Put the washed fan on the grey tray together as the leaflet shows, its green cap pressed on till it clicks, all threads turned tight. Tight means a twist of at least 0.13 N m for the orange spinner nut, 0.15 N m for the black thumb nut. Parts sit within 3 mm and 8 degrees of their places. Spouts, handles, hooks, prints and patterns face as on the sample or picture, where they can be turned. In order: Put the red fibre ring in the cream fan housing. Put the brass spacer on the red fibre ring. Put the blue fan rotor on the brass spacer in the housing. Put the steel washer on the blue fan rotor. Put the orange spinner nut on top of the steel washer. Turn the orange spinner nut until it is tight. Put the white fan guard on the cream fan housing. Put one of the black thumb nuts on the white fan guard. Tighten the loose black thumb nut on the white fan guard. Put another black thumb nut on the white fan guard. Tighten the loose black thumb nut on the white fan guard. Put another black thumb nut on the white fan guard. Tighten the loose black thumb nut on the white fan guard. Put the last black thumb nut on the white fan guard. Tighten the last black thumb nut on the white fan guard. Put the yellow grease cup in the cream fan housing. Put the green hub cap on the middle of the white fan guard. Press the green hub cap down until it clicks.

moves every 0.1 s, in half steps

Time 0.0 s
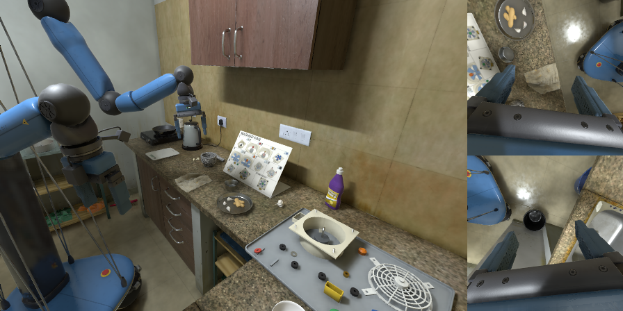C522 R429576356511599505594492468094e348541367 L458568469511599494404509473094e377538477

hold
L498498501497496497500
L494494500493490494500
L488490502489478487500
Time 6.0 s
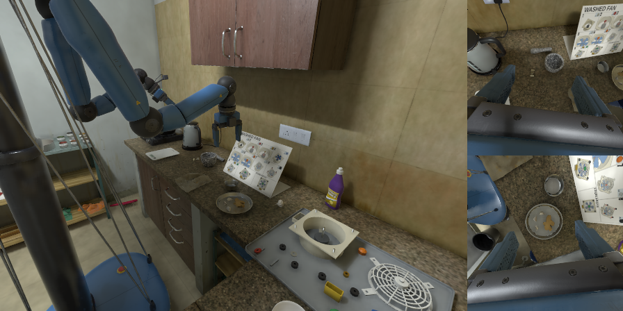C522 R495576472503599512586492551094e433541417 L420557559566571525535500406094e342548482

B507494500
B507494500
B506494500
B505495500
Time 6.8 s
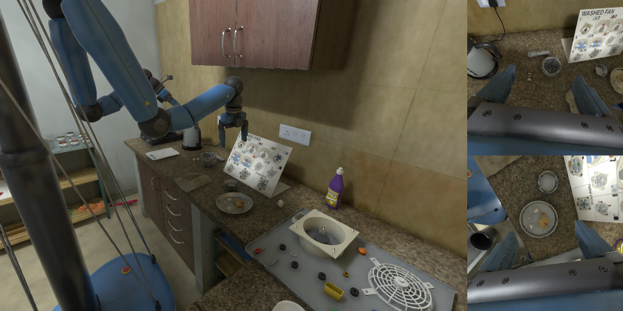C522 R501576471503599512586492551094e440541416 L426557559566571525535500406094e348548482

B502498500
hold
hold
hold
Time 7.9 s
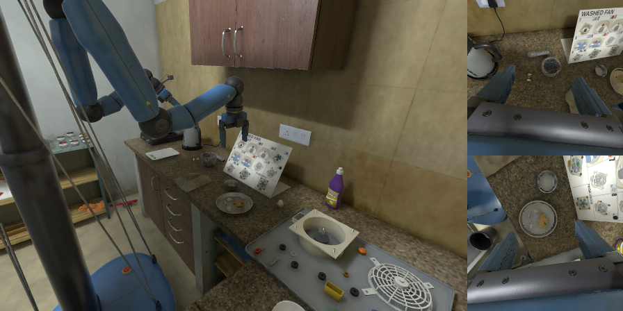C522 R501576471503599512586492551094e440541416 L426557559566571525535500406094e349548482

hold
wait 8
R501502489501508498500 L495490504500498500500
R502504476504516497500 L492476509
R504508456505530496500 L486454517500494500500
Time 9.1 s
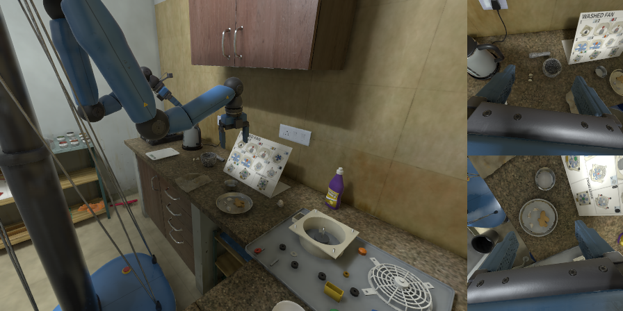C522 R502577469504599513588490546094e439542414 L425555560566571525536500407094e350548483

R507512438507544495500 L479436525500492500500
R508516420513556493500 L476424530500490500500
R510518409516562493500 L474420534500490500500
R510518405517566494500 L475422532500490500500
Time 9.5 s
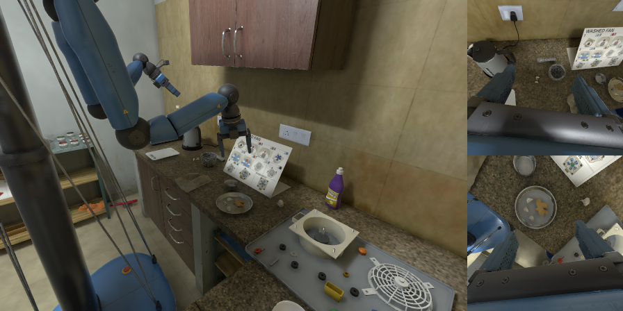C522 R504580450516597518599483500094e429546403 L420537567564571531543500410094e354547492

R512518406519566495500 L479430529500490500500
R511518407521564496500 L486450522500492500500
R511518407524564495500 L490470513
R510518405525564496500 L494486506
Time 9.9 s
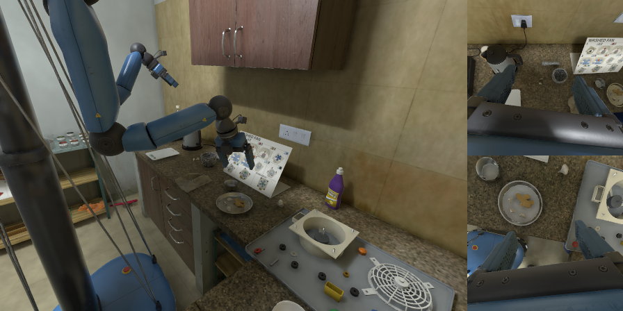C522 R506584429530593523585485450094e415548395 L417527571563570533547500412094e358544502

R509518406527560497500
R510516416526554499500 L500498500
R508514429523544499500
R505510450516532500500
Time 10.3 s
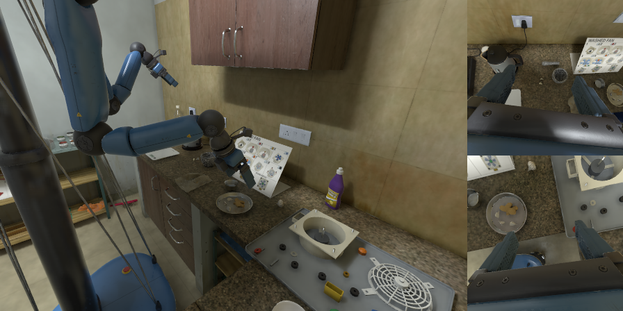C522 R508588411540587528560498420094e406547394 L417527571563571533547500412094e358544502

R504506472509520500500
R502502488504508500500
hold
hold
hold
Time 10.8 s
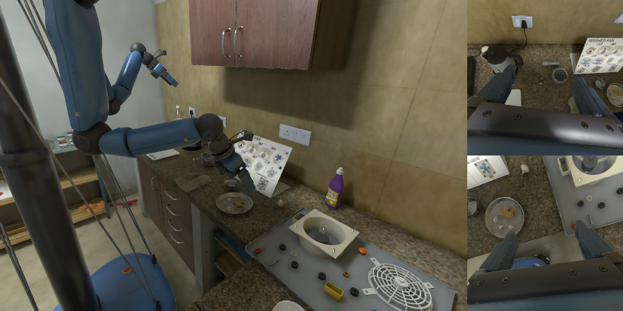C522 R508588409542587528555500417094e405547395 L417527571563571533547500412094e358544502

B502499502
B509496510
B518492520
B526489528
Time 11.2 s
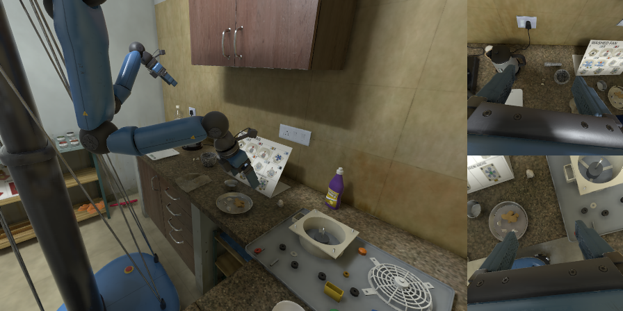C522 R513587416541586530559500419094e410547397 L415526574561570536551500414094e359544503

B530487532
B531487533
B528488531
B521491524
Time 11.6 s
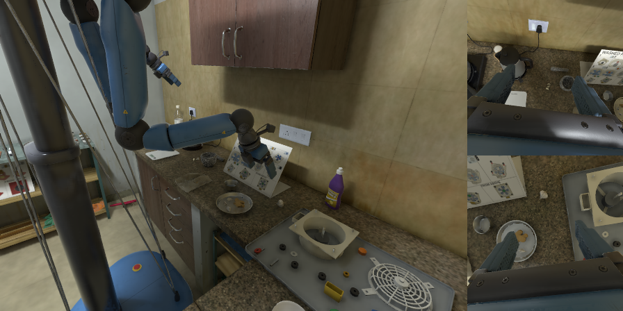C522 R529589435537587533566500425094e426547405 L416527583557571542559500419094e366544506

B513495515
hold
hold
hold
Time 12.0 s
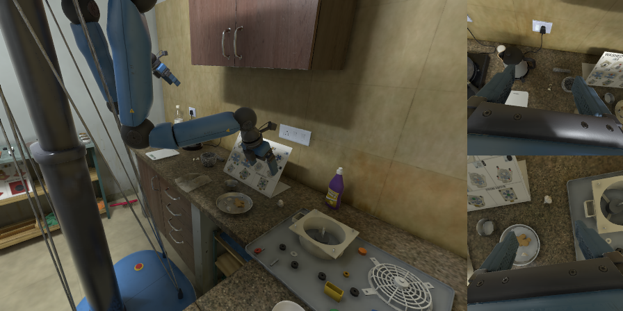C522 R530588438537587534568500426094e430547408 L414527584557571543560500420094e367544507

hold
hold
hold
hold
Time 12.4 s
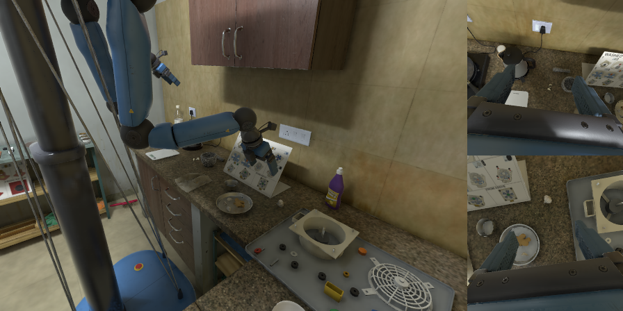C522 R530588438537587534568500426094e430547408 L415527584557571543560500420094e367544507

hold
hold
hold
E488501
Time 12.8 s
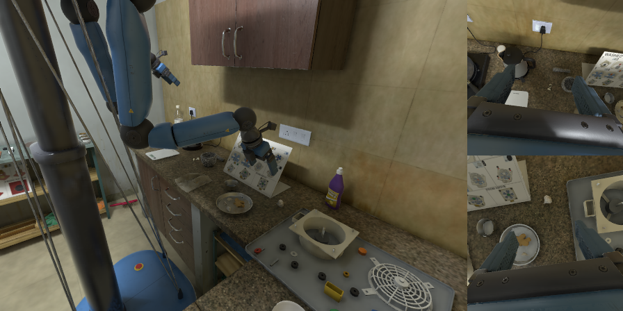C522 R530588438537587534568500426094e430547408 L414527584557570543560500420094e367544507

E462503
E429506
E401508
E389509
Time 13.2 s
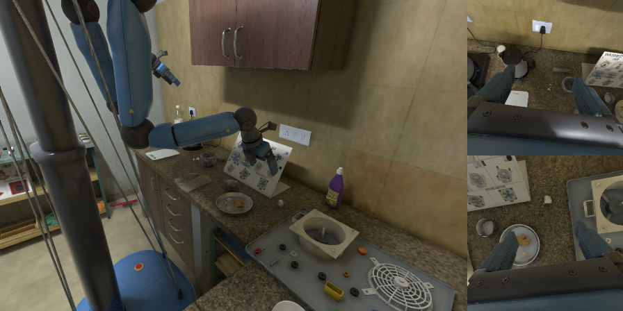C522 R530588438537587534568500426094e430547408 L415527584557571543560500420094e367544507

E397509
E424507
hold
hold
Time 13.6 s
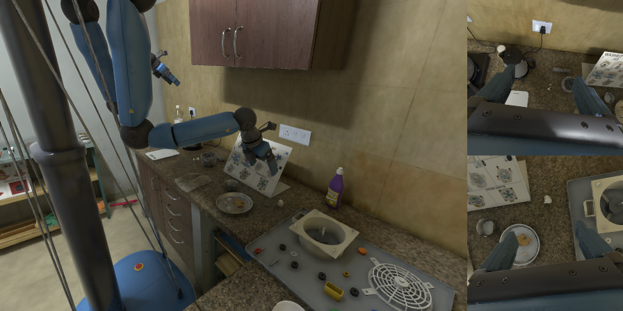C522 R530588438537587534568500426094e430547408 L414527584557571543560500420094e367544507

hold
hold
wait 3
B501498504
B503492516
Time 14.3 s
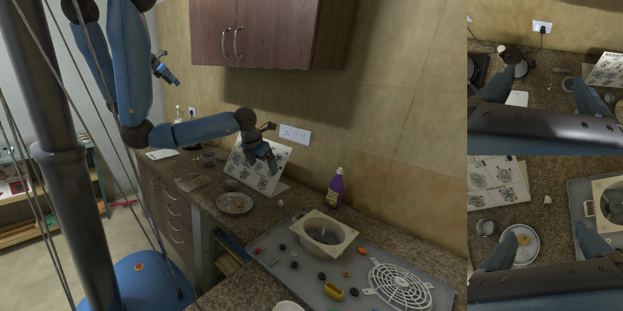C522 R530588438537587534568500427094e430547408 L414527584557570543561500420094e367544507

B506485530
B507483533
B504488522
hold
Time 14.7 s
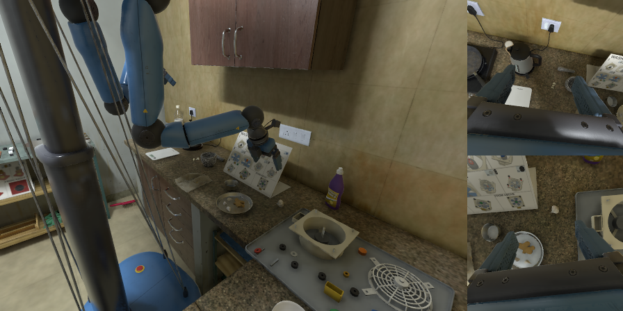C522 R536588448534587537574500432094e438547409 L408527583553571547567500426094e367544503

hold
hold
hold
hold
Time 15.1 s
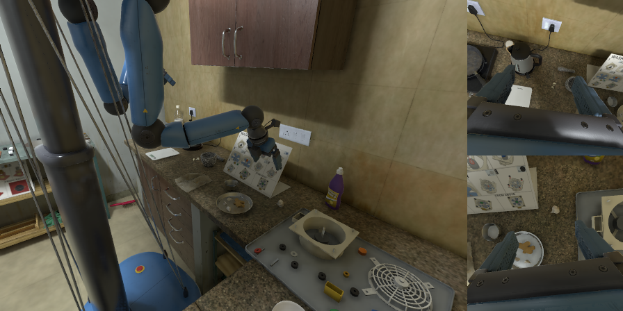C522 R534588448534587537574500432094e438547409 L406527584553570547567500426094e367544503

hold
hold
hold
hold
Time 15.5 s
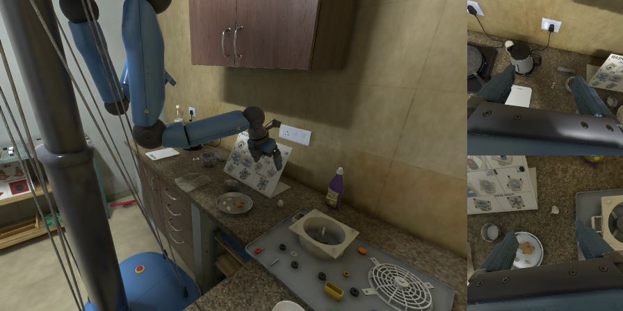C522 R536588448534587537574500432094e438547409 L408527583553571547567500426094e367544503

hold
E508498
E532494
E564488
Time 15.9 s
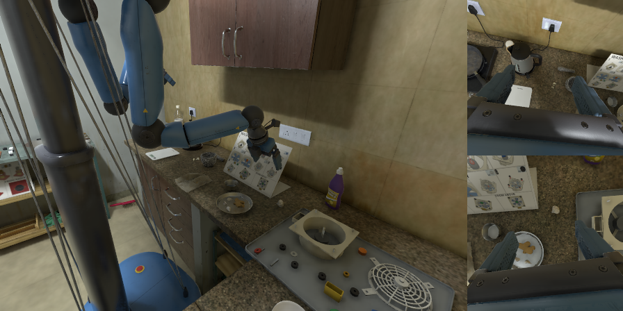C522 R535588448534587537574500432094e438547409 L407527584553570547567500426094e367544503

E590483
E600481
E588483
E558489
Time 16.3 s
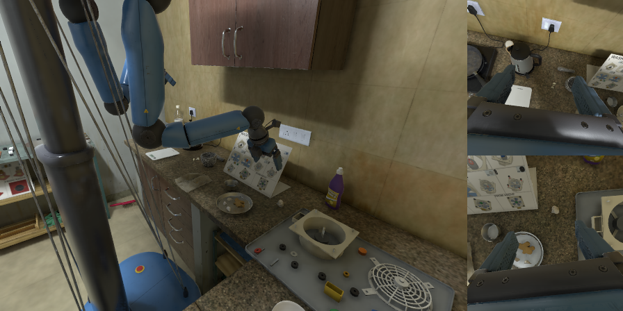C522 R535588448534587537574500432094e438547409 L408527583553571547567500426094e367544503

hold
hold
hold
hold
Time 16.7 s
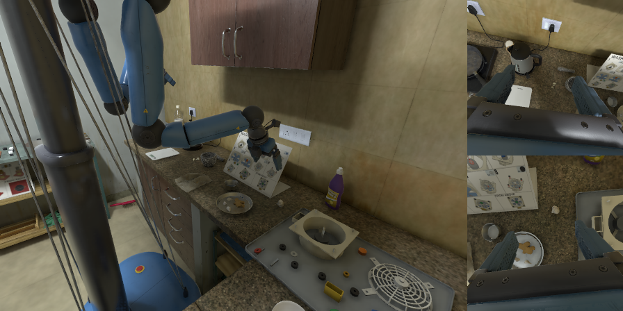C522 R535588448534587537574500432094e438547409 L407527583553571547567500426094e367544503

hold
hold
R500486500
R500470500
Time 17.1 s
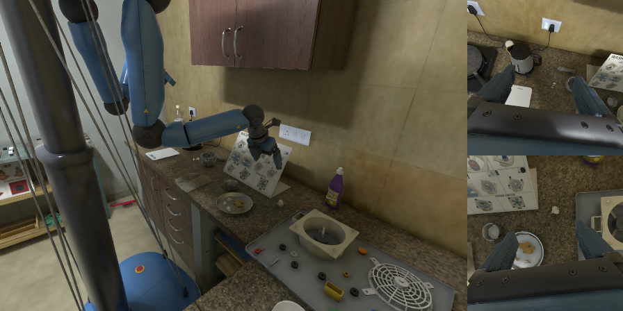C522 R535586448534587537574500432094e438547409 L407527583553571547567500426094e367544502

R498448499
R499430494500500500460
R496428482500500500460
R493438467500500500460
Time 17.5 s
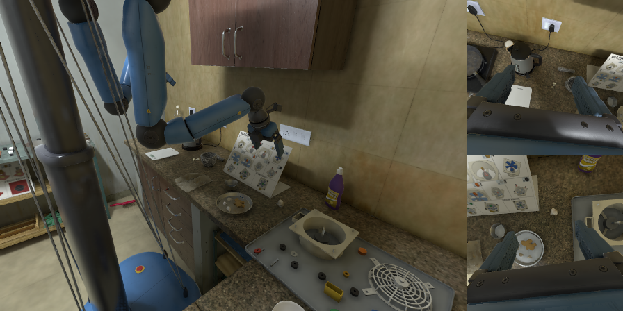C522 R535574446534587537574500432094e440547410 L407527584553571547567500426094e367544502

R488458443
R485476424
R483490410500500500460
R481500406500500500472
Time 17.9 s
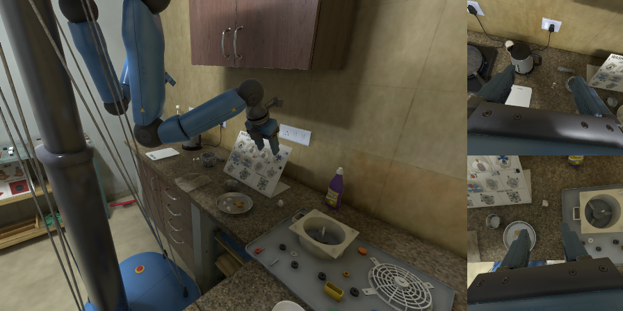C522 R531567428534586537574500432044e438547412 L407527583553571547567500426094e367544502

R481504403
R481504403
R481504403
R481506406
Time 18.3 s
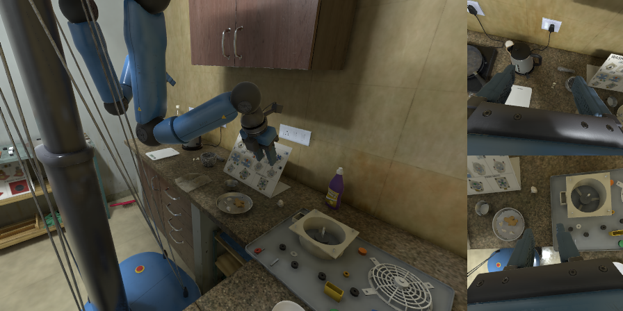C522 R527568407534586538574500432038e438547415 L407527584553571547567500426094e367544503

R484520415
R487536430
R491554453
R495564471
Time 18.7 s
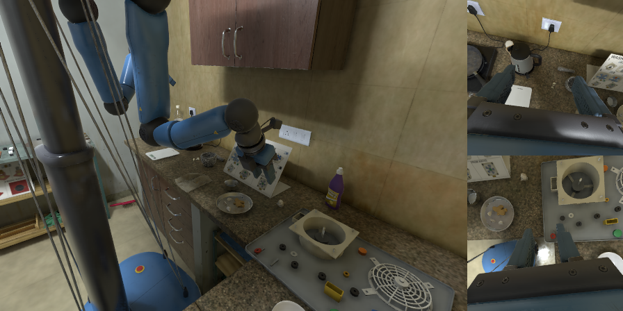C522 R524575394534586538574500432038e441547415 L407527583553571547567500426094e367544503

R497554488
R500536497
R500518500
hold
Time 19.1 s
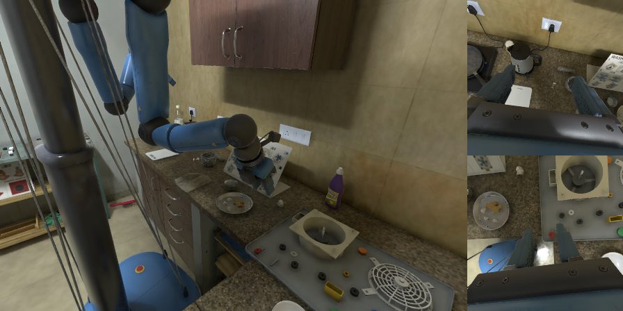C522 R524583393534586537574500432038e440547416 L407527584553571547567500426094e367544503

hold
R500500500
hold
R500506500 L500506500
R500514500e500516500 L500516500e500516500
R500526500e500530500 L500526500e500530503
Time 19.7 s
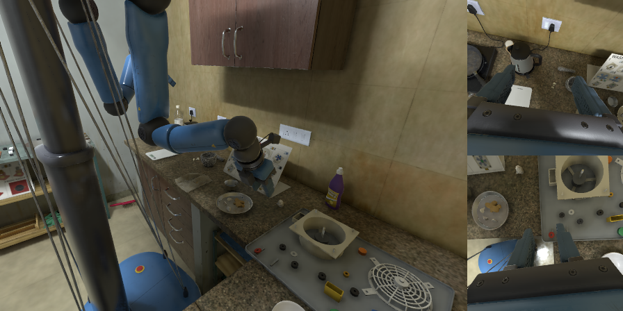C522 R524585392534586537574500432038e440548416 L407529583553570547567500426094e367546502

R500536500e500540500 L500534500e500538503
R500544500e500540500 L500542500e500540497
R500552500e499540502 L500552500e497544490
R500546500e499540502 L500548500e498542493
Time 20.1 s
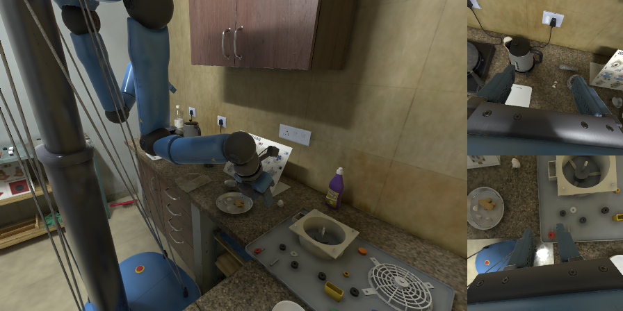C522 R524594393534586537574500432038e439557416 L407537584553570547567500426094e366554501

R500538500e500540500 L498540499e500540497
R500538500e500540500 L500538500e500540500
R500538500e500540500 L500538500e500540503
R500538500e500540500 L500538500e500540503
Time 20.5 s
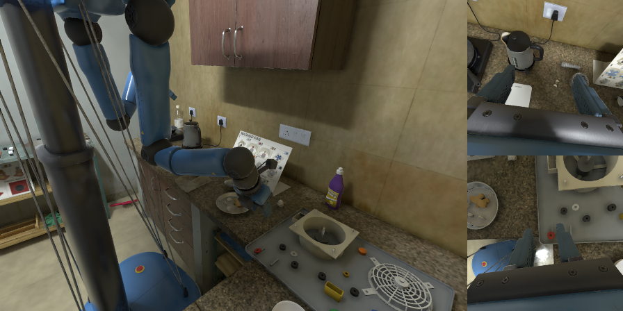C522 R524603393534586537574500432038e439566416 L407546583553571547567500426094e366563501

R500540500e500540500 L500540500e500540500
R500538500e500540500 L500538500e500540500
R500540500e500540500 L500540500e500540500
R500538500e500540500 L500538500e500540503
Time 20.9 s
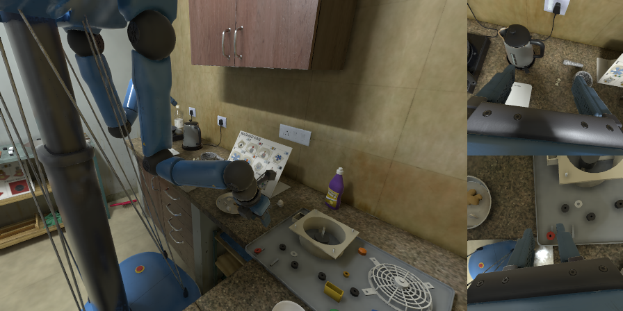C522 R524613393534586537574500432038e439575416 L407556584553570547567500426094e366572501

R498538499e500540500 L500538500e500540503
R500540500e500540500 L500540500e500540500
R500540500e500540500 L498540499e500540500
R500540500e500540500 L498540499e500540500
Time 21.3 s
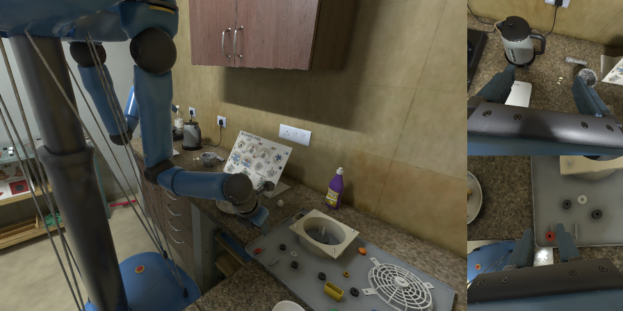C522 R524622393534586537574500432038e439584416 L407565583553571547567500426094e366581501

R500540500e500540500 L500538500e500540500
R500538500e500540500 L500538500e502540501
R500536500e500540500 L500536500e500540503
R500530500e501540498 L500532500e502538507
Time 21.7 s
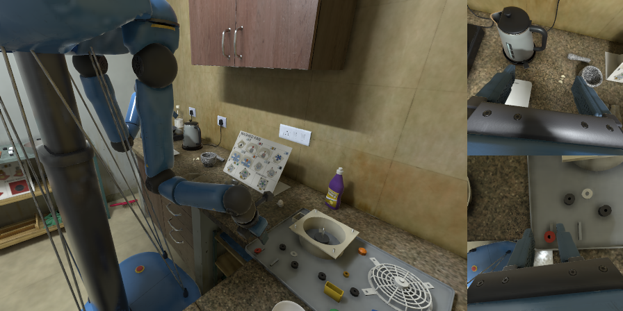C522 R524630393534586537574500432038e439593416 L407574583553570547567500426094e366590501

R500522500e501536498 L500522500e503532510
R500512500e501520498 L500510500e501518506
hold
hold
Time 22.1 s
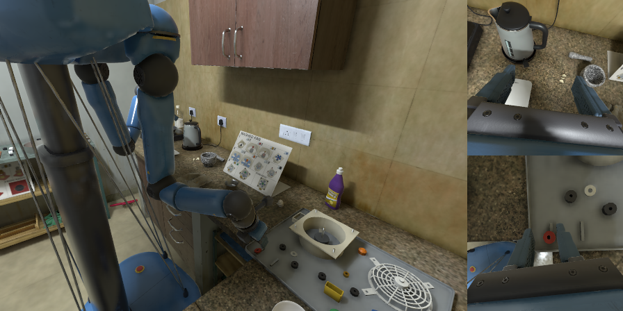C522 R524633393534586537574500432038e440597416 L407577584553570547567500426094e367594503

hold
L500502500
hold
R501504498495502504500
R502508497490504510500
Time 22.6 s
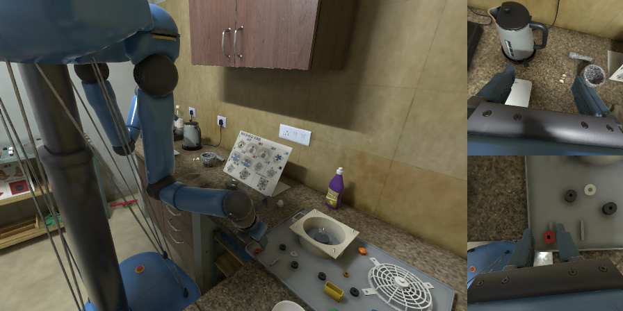C522 R524634393533587536573500432038e439597416 L407577584553571547567500426094e367594503

R502514497484508518500
R504522495476512525500
R505524496474512525500
R505524496480510520500
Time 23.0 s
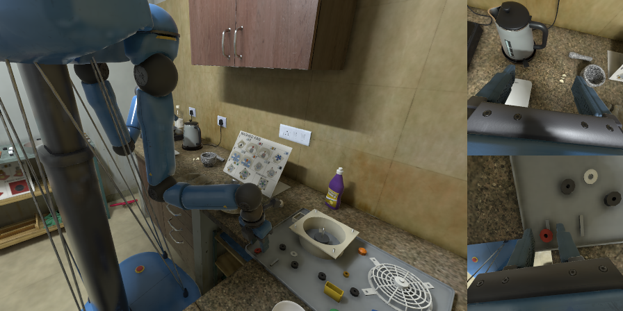C522 R525637392522595522569500427038e442598413 L407577584553571547567500426094e367594503

R502524497489506512500
R498524499
R498516499499500502500
hold
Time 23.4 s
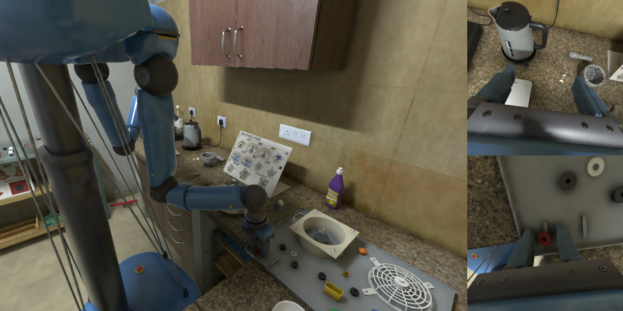C522 R525643391515598513566500425038e443598413 L407577584553571547567500426094e367594503

R501502498
R505500496
R508500493
R509500492
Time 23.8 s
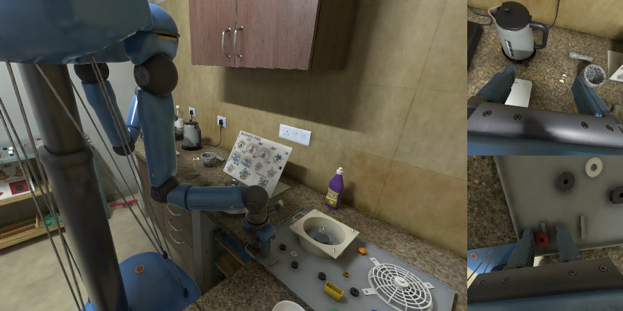C522 R526643391515598513566500425038e444598412 L407577584553571547567500426094e367594503

R505500494
hold
hold
hold
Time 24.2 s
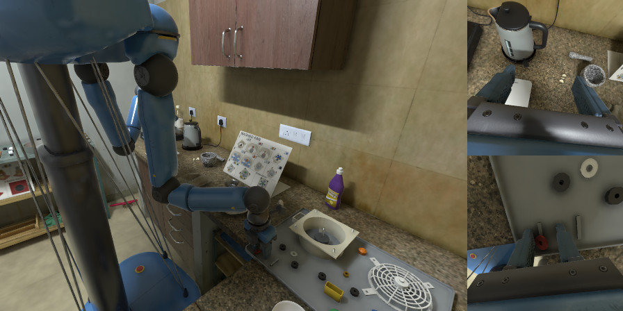C522 R527643390515598513566500425038e444598412 L407577584553571547567500426094e367594503

R499500502
R498498503
R496496505
R495496506
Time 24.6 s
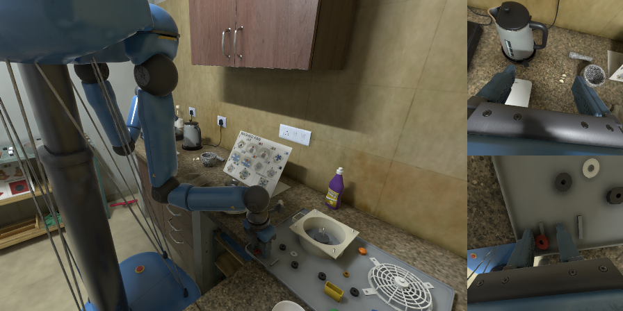C522 R526643390515598513566500425038e444598412 L407577584553571547567500426094e367594503

hold
R497498500
hold
R500500500
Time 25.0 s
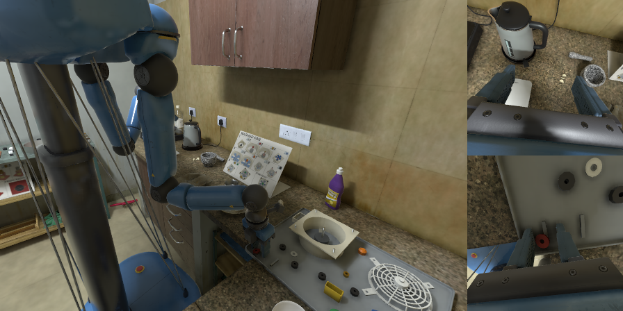C522 R525642391515598513566500425038e443598413 L407577584553571547567500426094e367594503

hold
R498500499499500502500
R497500498494500505500
R492500497489500512500
R488500496484500518500
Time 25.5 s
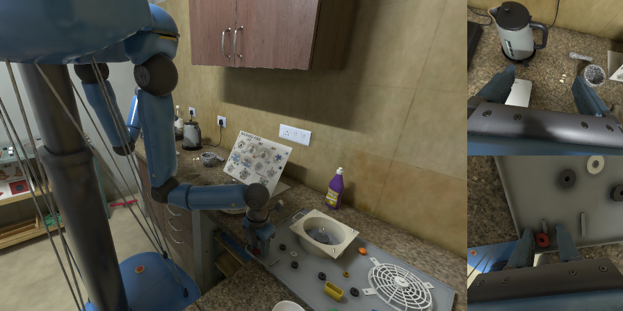C522 R525642391511599509566500425038e444598412 L407577584553571547567500426094e367594503

R488500496484500518500
R492500497488500513500
R497500498493500510500
hold
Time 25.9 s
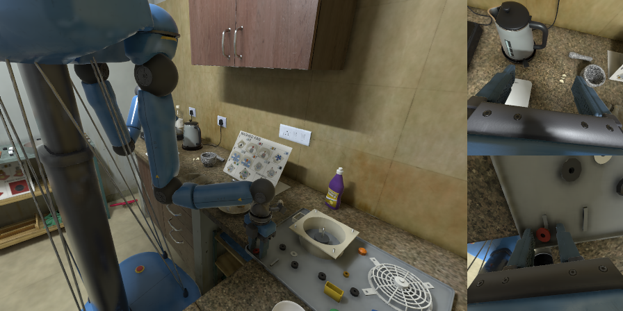C522 R523642390501600500566499425038e447598411 L407577584553571547567500426094e367594503

R500504500
R498508499
R498508499
hold
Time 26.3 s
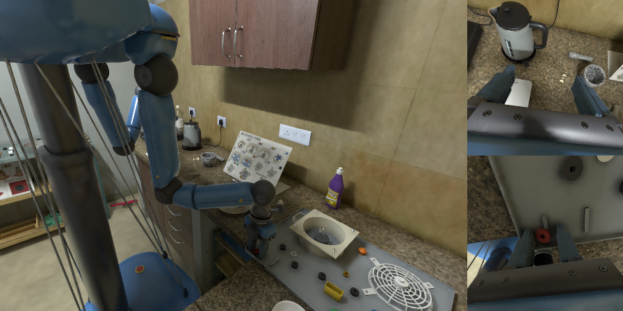C522 R523644390500600500566500425038e447598411 L407577584553571547567500426094e367594503

hold
R500502500500500500491
hold
hold
hold
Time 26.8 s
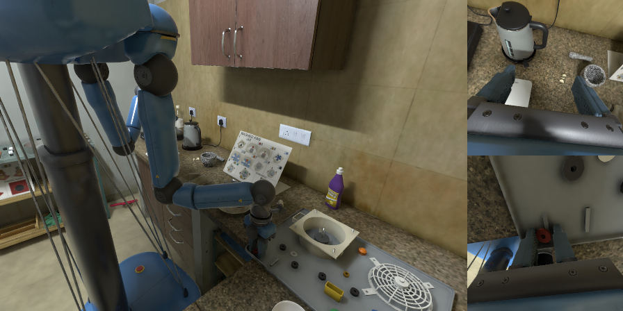C522 R523644390500600500566500425029e447598411 L407577584553571547567500426094e367594503

hold
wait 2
R504502498
R506502495
R508502493
